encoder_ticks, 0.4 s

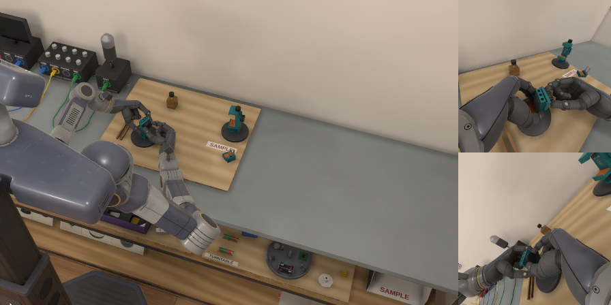R joints 71 43 -120 81 50 25 84, 529 -91 909, 36 93 0, 93 -36 -5, 11, tips 15 29 125, 15 65 126, 6 43 74, -10 40 66, -21 39 60. L joints -41 36 51 69 24 -76 -16, 543 -58 882, -25 -64 -73, -93 36 1, 28, tips 16 -25 124, 24 -66 125, 7 -68 125, -10 -43 56, -22 -42 51. Torso joints 616. Base. Camera -529 -680 2255, 60 17 -78, 31 -95 3
2856,2533,681,2972,2620,2336,3001,11,15,29,125,15,65,126,6,43,74,-10,40,66,-21,39,60,1578,2461,2627,2839,2321,1188,1862,28,16,-25,124,24,-66,125,7,-68,125,-10,-43,56,-22,-42,51,616,0,0,2048

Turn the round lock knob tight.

2873,2573,744,3082,2790,2013,3141,0,17,47,119,17,50,120,6,43,71,-10,40,64,-21,39,58,1578,2461,2627,2837,2320,1189,1862,13,16,-46,118,22,-56,122,6,-58,122,-10,-43,56,-22,-42,51,615,0,0,2048
